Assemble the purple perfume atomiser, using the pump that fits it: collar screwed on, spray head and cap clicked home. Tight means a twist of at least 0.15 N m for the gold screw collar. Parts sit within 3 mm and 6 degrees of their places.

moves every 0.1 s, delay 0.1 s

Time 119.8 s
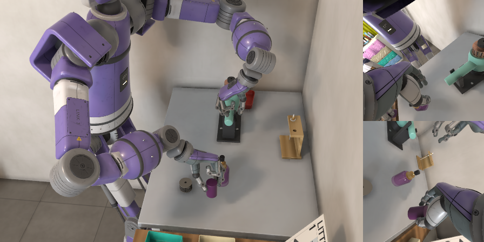C540 R509735456526587459585500553028t515523624i524566625m506565626r490543556e428669409 L529712517512599496598488487027t515474625i524432625m506432625r490459566e530655581

L502500512
L500501504501500502500e500497501
hold
hold
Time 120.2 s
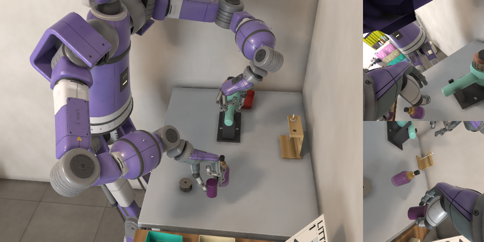C540 R509735456526587458585500553028t515523624i524566625m506565626r490543556e428669409 L529713523500600500600500493027t515474625i524432625m506432625r490459566e529656584

hold
hold
R504494513
R509487527
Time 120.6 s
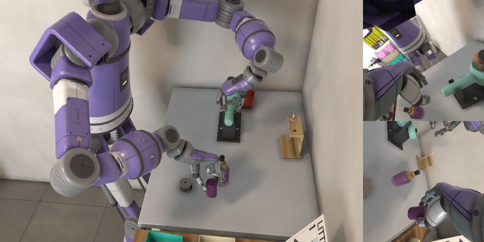C540 R509735456526587458585500553028t515523624i524566625m506565626r490543556e428669410 L529713523500600500600500493027t515474625i524432625m506432625r490459566e530656584

R513482538 L501500500
R515480543e539513516
R515478546e544512520
R514480545e543512524
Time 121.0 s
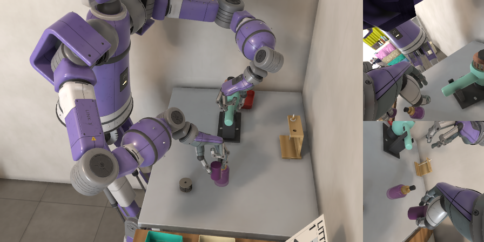C540 R514728471526587459585500553028t515523624i524566625m506565626r490543556e441674415 L529713523500600500600500493027t515474625i524432625m506432625r490459566e530656584

R511490535
R508500522
R504504511
R501502503
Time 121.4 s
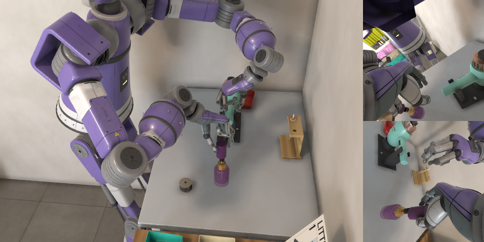C540 R518723486526587458585500553028t515523624i524566625m506565626r490543556e455679425 L529713523500600500600500493027t515474625i524432625m506432625r490459566e530656584

hold
hold
R499509499502500499500t502519495i498490497m500490496r500500501
R499517499503500498500t503527492i498486496m499486494
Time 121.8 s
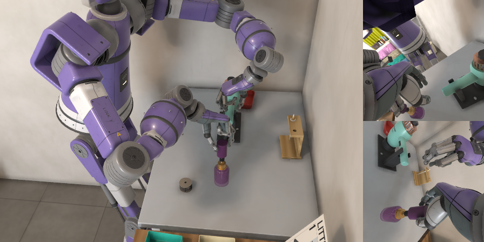C540 R519724487526587459585500553027t515523624i524566625m506565626r490543556e455679425 L529713523500600500600500493027t515474625i524432625m506432625r490459566e530656584

R500521499
R500522500t503528491i498485496m499486494
R500519501r500500499
R500514500
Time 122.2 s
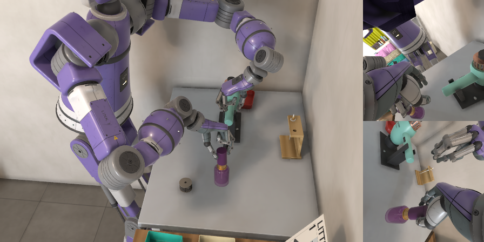C540 R518733487527588461585498553026t515523624i525565625m506564625r490543556e451683426 L529713523500600500600500493027t515474625i524432625m506432625r490459566e530656584

R500512499e499501501
R500511499t503526492i497486496m500487495
R501510499t502525493i497487496m500488495
R500513498t504527492i498486496m500487495
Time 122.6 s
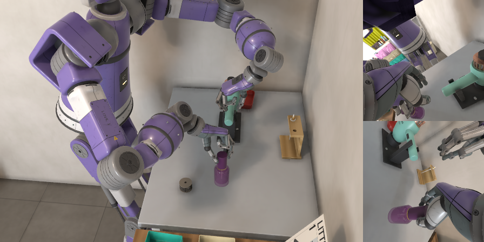C540 R519737487528588461585497553026t514523624i524565626m506564625r490543555e450684427 L529713523500600500600500493027t515474625i524432625m506432625r490459566e530655584

R500512498t506530490i498486495m500486494
Rt505532489i498484495m500484494
hold
Rt506534488i498484495m499485494
R499508498i498485495
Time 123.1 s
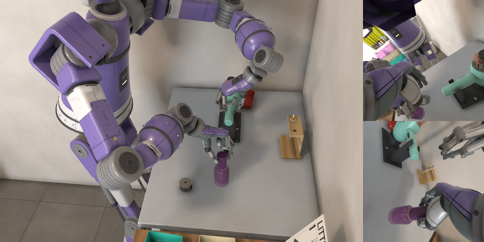C540 R519738487528587461585496553025t512522624i524563625m506563625r490543555e450685427 L529713523500600500600500493027t515474625i524432625m506432625r490459566e530656584

R498503499t506533489i498486495
R498499500t506531490m500487494
R498499500t505529491i498487495m501487494
R499499500t504527492i498488496m501488495
Rt503523494i498490497m500490496
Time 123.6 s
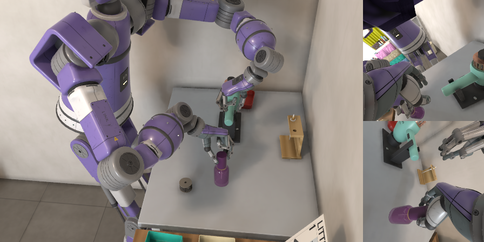C540 R519738487528588461585497553026t513523624i524564625m506563625r490543555e450685427 L529713523500600500600500493027t515474625i524432625m506432625r490459566e530656584

Rt502518496i499492498m499492497
R500500500t501513497i499494498m499494498
R500501500500501500500t500505499i500498499m500498499
R500502500500502499500t500499500i500501500m501500500
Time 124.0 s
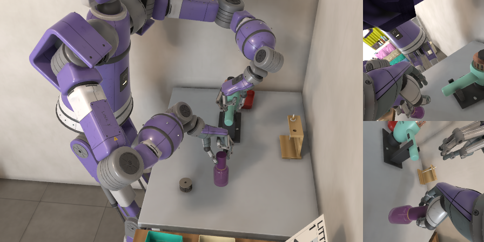C540 R519738487527588461585497553027t513522624i524564625m506564625r490543555e450685427 L529713523500600500600500493027t515474625i524432625m506432625r490459566e530656584

R500502500501503499500i500501500m501501500
R499501500501502499500t501499500i500502500m501502500
R500501500500502499500t501499500i500502500m500502500
R500501500501502499500t501496500i500506500m500507500r500499502
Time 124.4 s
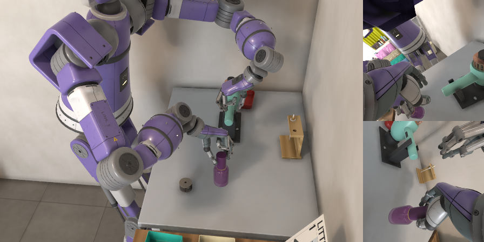C540 R519738487527588461586496551030t513520624i524565625m507565625r490543555e449686427 L529713523500600500600500493027t515474625i524432625m506432625r490459566e530656584

R500500501501502499500t501492500i500512500m500513500r500499505
R500497500500502499500t501488500i500516500m500516500r500498507
R500486500500502499500t501490500i500514500m500514500r500498506
R500473500t501495500r500499505e507490495
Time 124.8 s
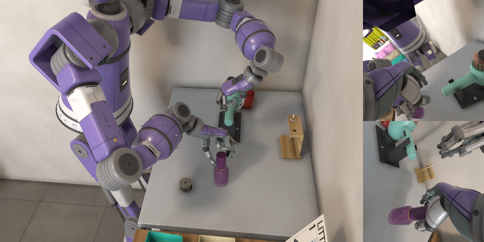C540 R518738487527588460588494548051t514512624i524578625m507578626r490541560e449687428 L529713523500600500600500493027t515474625i524432625m506432625r490459566e530656584

R500462500
R500455500r500500502
R500449500500499501500
R500449500499497502500m499500500r500500501e518477493
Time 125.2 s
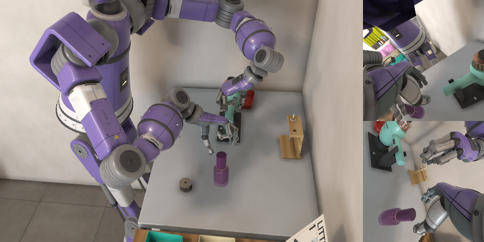C540 R518722487528588460588493547064t515507624i524586625m507586625r490540565e453681426 L529713523500600500600500493027t515474625i524432625m506432625r490459566e530656584

R500462500498496502500i499500500e515478494
R500479500498495503500e509485496
R501489500499496502500
R500497500
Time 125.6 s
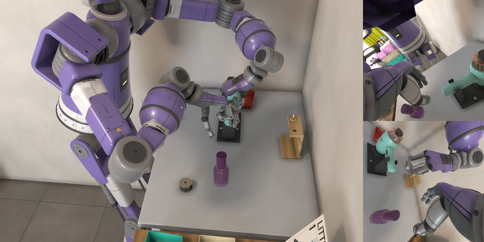C540 R518705487527588460585497552064t515507624i524586625m506586625r490540566e459673423 L529713523500600500600500493027t515474625i524432625m506432625r490459566e530655584

hold
hold
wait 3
R501501499
hold
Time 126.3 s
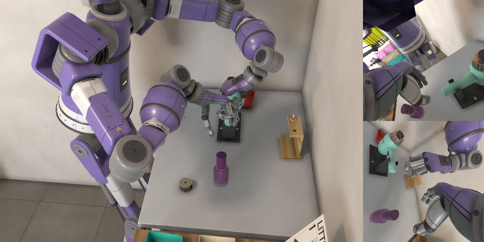C540 R518705487527588461585498553064t515507624i523586625m506586625r490540566e459672423 L529713523500600500600500493027t515474625i524432625m506432625r490459566e530656584

R500500500
hold
hold
hold
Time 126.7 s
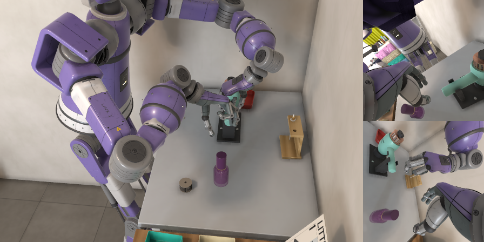C540 R519705487527588461585498553064t515507624i523586625m506586625r490540566e459672423 L529713523500600500600500493027t515474625i524432625m506432625r490459566e530656584

hold
hold
hold
hold
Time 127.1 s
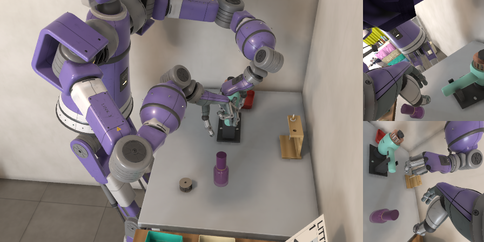C540 R519705487527588461585498553064t515507624i523586625m506586625r490540566e459672423 L529713523500600500600500493027t515474625i524432625m506432625r490459566e530656584

done
